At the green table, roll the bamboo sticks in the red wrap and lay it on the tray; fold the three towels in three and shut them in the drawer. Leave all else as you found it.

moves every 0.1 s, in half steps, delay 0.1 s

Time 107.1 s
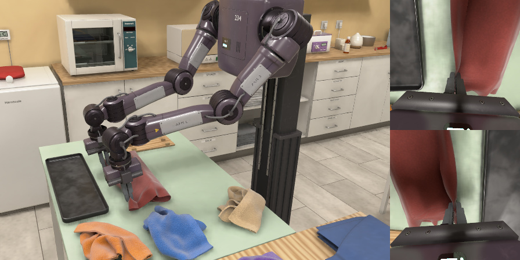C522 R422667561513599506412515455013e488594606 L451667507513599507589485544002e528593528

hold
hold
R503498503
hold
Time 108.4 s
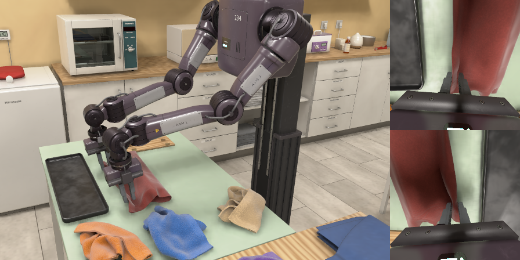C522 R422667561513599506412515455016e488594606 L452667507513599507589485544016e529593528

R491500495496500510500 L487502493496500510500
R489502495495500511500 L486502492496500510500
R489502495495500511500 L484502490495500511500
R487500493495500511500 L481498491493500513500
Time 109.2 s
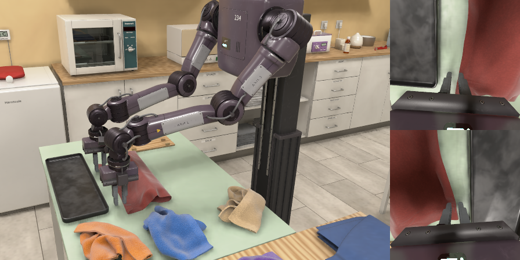C522 R416668558497600498411496455016e492596608 L444668503496600498589504544016e530594530

R491472497496500510500 L491472495496500510500e513510495
R493468496496500510500 L496468496496500510500
R496470496496500507500e504500496 L496468496496500507500
R499480499 L496480499
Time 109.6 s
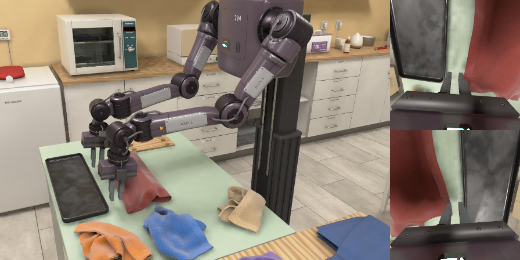C522 R413662557489599494411488455016e494598610 L441662502489599495589512544016e533596530

L499492499499500501500
hold
hold
R514478503500500500540 L510478510501500499540
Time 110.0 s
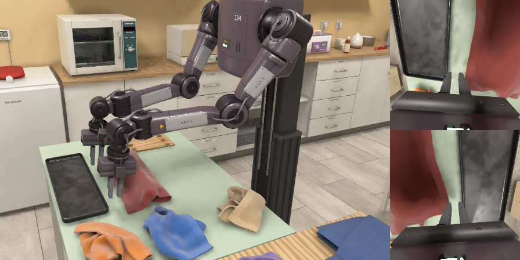C522 R413661557489599494412487455016e495598610 L441661502488599494589513544016e533596529

R526460502501500499540 L516460518503500497540
R530452501503500497540 L519452521501500496540
R534456502503500494540 L523458522501500496540
R551474507503500494540 L536474535503500494540
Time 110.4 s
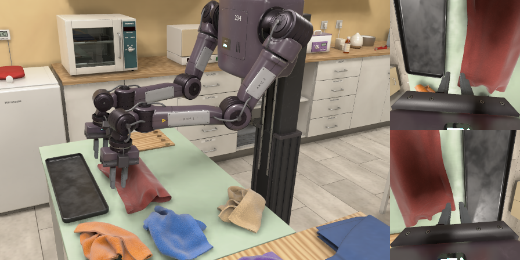C522 R418653557490599495411489455026e496600612 L444653505490599495589511544030e536598529

R571492515504500493540 L553490548504500493540
R581498519505500491540 L562498557505500491540
R582498518504500490540 L565498557505500491540
R582500518504500490534 L563498555503500491529
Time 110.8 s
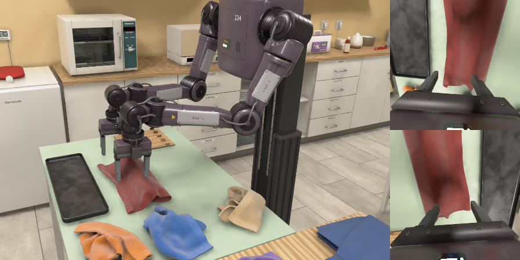C522 R433651560495600498411495455084e502604619 L455651516495600498589505544088e544602529

R574500515504500493500 L556500551503500491500
R545500510 L535500533
R516500504500500497500
L501500501501500499500
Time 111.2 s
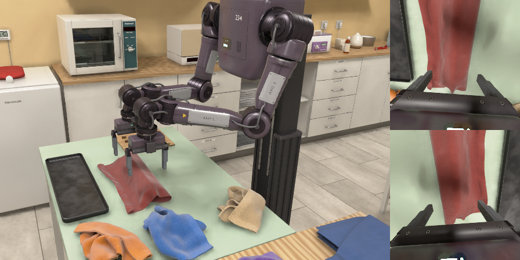C522 R446651563499600500411499455110e509607625 L465651525500600500590500545110e553605528

hold
hold
hold
R504498501 L506498500
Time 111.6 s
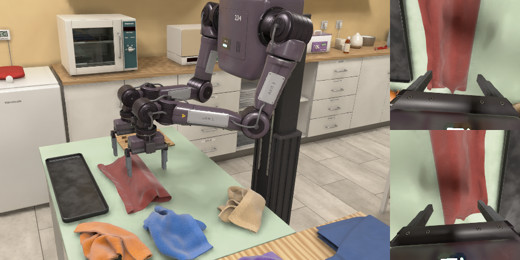C522 R445651562500600500411500455110e509607625 L464651525500600500590500545110e552605529

R507498501 L508498500 B502499500
R511498500 L511498500 B504498500
R514500500 L514500500 B507497500
R518500501 L518500501 B508496499
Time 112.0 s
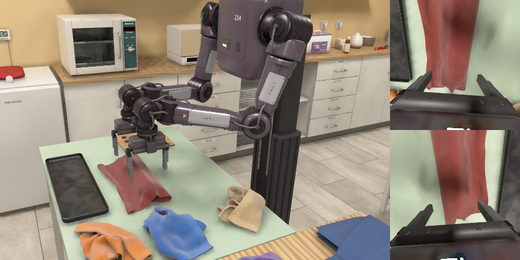C522 R446651562500600500411500455110e509607626 L465651525500600500590500545110e553606528

R524500501 L524500501 B510495499
R527498501 L528498499 B511494500
R530498501 L531498499e518504490 B512493500
R531498499 L531500499 B513493499
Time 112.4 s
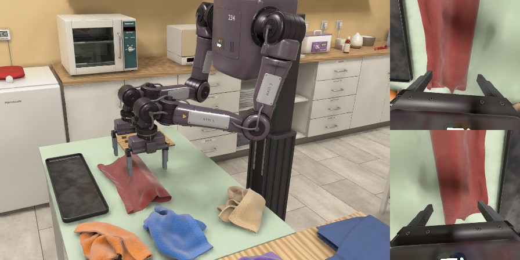C522 R446651562500600499411500455110e506608628 L465651525500600500590500544110e552607527

R533500501 L533498501 B514493499
R531500499 L533500501 B514494499
R533500501 L531500499500498500500 B513494499
R533498501 L531498499 B512494499
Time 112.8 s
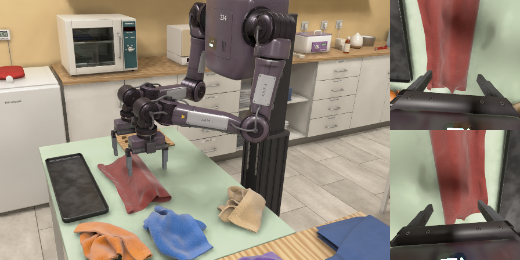C522 R445651563500600499411500455110e502608631 L465651525500600500590500544110e552608525

R528498499e496500510 L530498501 B511494500
R525498499e496500507 L527498501 B511494500
R521498501 L520500499 B509495500
R516500501 L516500501 B507497500
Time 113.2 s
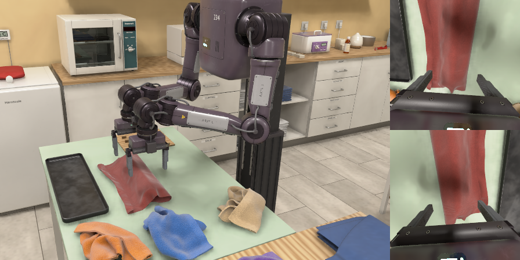C522 R446651563500600500411500455110e497609634 L465651525500600500589500545110e552608524

R513500501 L514498500 B505498500
R511498500 L511498500
hold
hold
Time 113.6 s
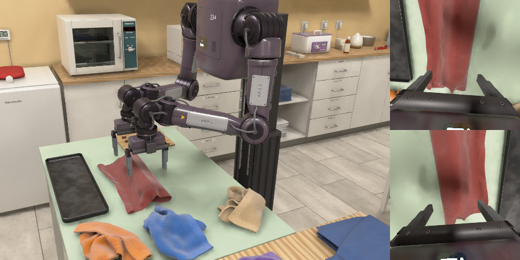C522 R446651562500600500411500455110e495609636 L465651525500600500589500545110e551609524

hold
hold
R497516500 L497516500
R496532502 L497532500
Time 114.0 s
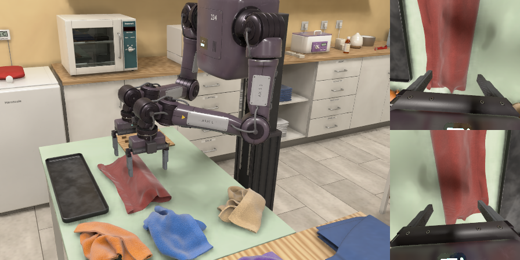C522 R446651562500600500410500455110e495609635 L465651524500600500589500545110e552609524

R497538500 L496538502
R497536500501500501500 L496536502
R499530501 L499530501
R501522501 L501522501
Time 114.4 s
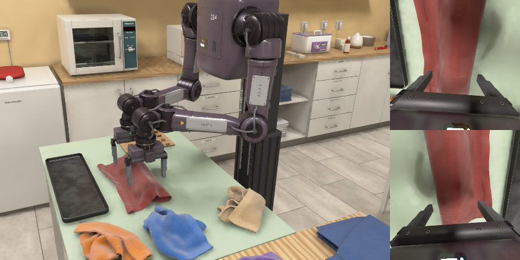C522 R445660562500600500411500455110e498609633 L464660524500600500589499545110e551609529

R503518503 L503518500
R501518501 L501518501
R501520501 L501518501
R501520501 L501520501
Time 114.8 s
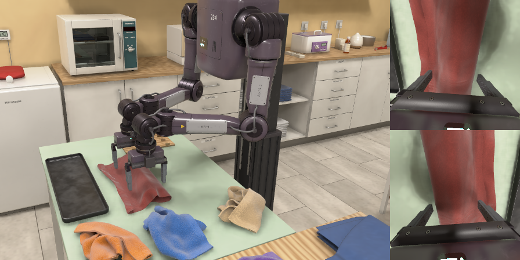C522 R445664562500600500411500455110e499609633 L464664525500600500589500545110e551609531

R501518501 L500520500
R501516501 L501516501
R501510501 L503510500
hold
